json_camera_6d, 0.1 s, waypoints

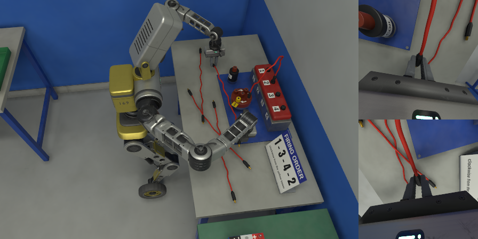R 295 100 1392, 0 46 89, 100 -6 4, 15. L 206 -331 1695, 3 65 76, -99 13 -7, 14. Base. Camera 2168, -1 -55 -84
{"right": {"position": [0.295, 0.100, 1.392], "rotation": [-0.069, -0.884, 0.462, 0.998, -0.059, 0.036], "gripper": 0.015}, "left": {"position": [0.206, -0.331, 1.695], "rotation": [0.143, 0.750, -0.646, -0.989, 0.127, -0.071], "gripper": 0.014}, "base": [0.000, 0.000, 0.000]}

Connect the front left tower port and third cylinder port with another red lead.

{"right": {"position": [0.303, 0.086, 1.380], "rotation": [-0.079, -0.918, 0.388, 0.997, -0.066, 0.045], "gripper": 0.000}, "left": {"position": [0.207, -0.335, 1.686], "rotation": [0.144, 0.690, -0.710, -0.989, 0.130, -0.074], "gripper": 0.000}, "base": [0.001, 0.000, 0.000]}
